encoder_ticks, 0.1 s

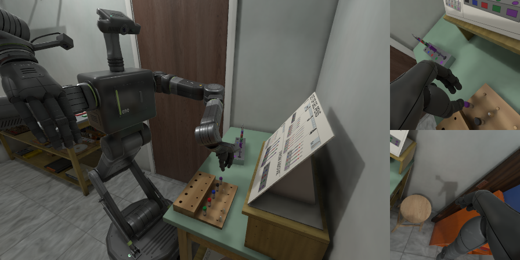R joints 108 79 -62 118 -90 99 -143, 371 -363 435, 0 0 -100, 100 0 0, 96, tips 15 -12 123, 21 106 124, 4 106 125, -13 107 122, -28 104 102. L joints 85 11 -98 76 68 -113 151, 504 115 120, 0 3 -100, -5 -100 -3, 16, tips 15 -31 125, 23 -62 126, 7 -62 125, -10 -40 66, -21 -39 60. Torso joints 296. Base. Camera 797 -464 589, -56 72 -42, 79 61 -2
3282,2952,1344,3387,1028,3170,425,96,15,-12,123,21,106,124,4,106,125,-13,107,122,-28,104,102,3017,2179,928,2914,2817,759,3764,16,15,-31,125,23,-62,126,7,-62,125,-10,-40,66,-21,-39,60,296,0,0,2048

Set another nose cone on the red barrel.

3283,2950,1345,3386,1029,3172,426,96,15,-12,123,21,106,124,4,106,125,-13,107,122,-28,104,102,2983,2063,934,2711,2824,769,3781,16,15,-30,124,23,-62,126,7,-62,125,-10,-40,66,-21,-39,60,295,0,0,2048
